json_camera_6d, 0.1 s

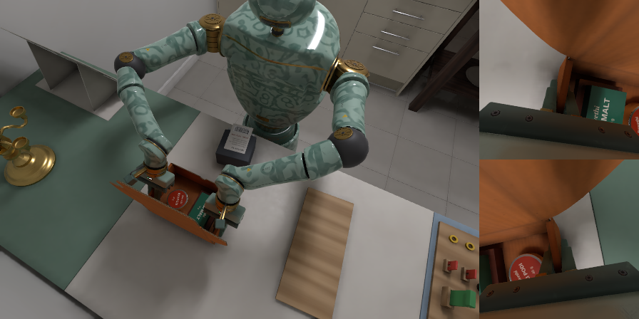R -282 130 804, -22 80 56, -90 -39 20, 9. L -65 223 758, -22 79 57, -90 -39 20, 9. Base. Camera 803, 1 -47 -88
{"right": {"position": [-0.282, 0.130, 0.804], "rotation": [-0.379, 0.464, -0.801, -0.899, -0.389, 0.200], "gripper": 0.009}, "left": {"position": [-0.065, 0.223, 0.758], "rotation": [-0.379, 0.466, -0.799, -0.898, -0.392, 0.198], "gripper": 0.009}, "base": [0.000, 0.000, 0.000]}

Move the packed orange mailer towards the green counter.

{"right": {"position": [-0.282, 0.124, 0.794], "rotation": [-0.379, 0.464, -0.801, -0.899, -0.389, 0.200], "gripper": 0.007}, "left": {"position": [-0.065, 0.217, 0.748], "rotation": [-0.380, 0.463, -0.800, -0.899, -0.390, 0.201], "gripper": 0.007}, "base": [0.000, 0.000, 0.000]}
